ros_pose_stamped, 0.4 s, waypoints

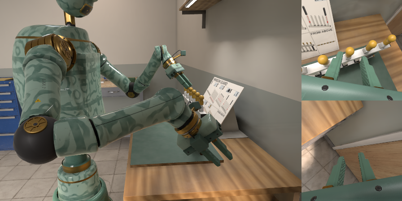R 525 -389 168, 68 1 -73, 70 -32 64, 28. L 539 104 284, 59 -34 -73, -50 -87 0, 36. Base. Camera 319 -891 455, 4 97 -23, 100 -5 -3
right_pose: {position: {x: 0.5249, y: -0.3886, z: 0.1678}, orientation: {x: 0.754, y: 0.545, z: 0.299, w: 0.211}}
right_gripper: {position: 0.0280}
left_pose: {position: {x: 0.5387, y: 0.1040, z: 0.2844}, orientation: {x: 0.899, y: -0.241, z: 0.352, w: 0.094}}
left_gripper: {position: 0.0363}
base: {forward: 0.0000, left: 0.0000, turn_left: 0.000}

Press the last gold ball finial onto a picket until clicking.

right_pose: {position: {x: 0.5249, y: -0.3884, z: 0.1677}, orientation: {x: 0.754, y: 0.545, z: 0.299, w: 0.212}}
right_gripper: {position: 0.0674}
left_pose: {position: {x: 0.4503, y: 0.1371, z: 0.3030}, orientation: {x: 0.900, y: -0.242, z: 0.351, w: 0.096}}
left_gripper: {position: 0.0757}
base: {forward: 0.0000, left: -0.0001, turn_left: 0.000}
